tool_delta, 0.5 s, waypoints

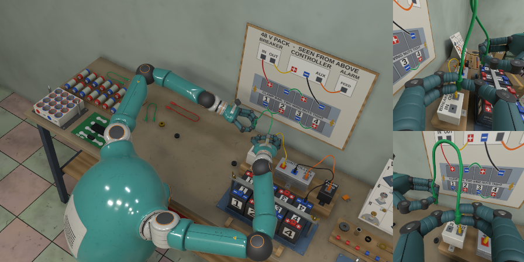R 359 1289 1188, 24 28 93, 97 -6 -23, 3, tips 0 -12 129, 12 7 130, -12 9 130. L 318 1304 1263, 89 28 -35, -36 0 -93, 4, tips 0 12 130, 12 -8 131, -12 -10 132. Base. Camera 1603, 4 73 68, 100 -5 0

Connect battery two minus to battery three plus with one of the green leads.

R500500500500500500497t500522483i500481488m500480487 L500499500500500500496t500482487i500515490m500517490 B501499488
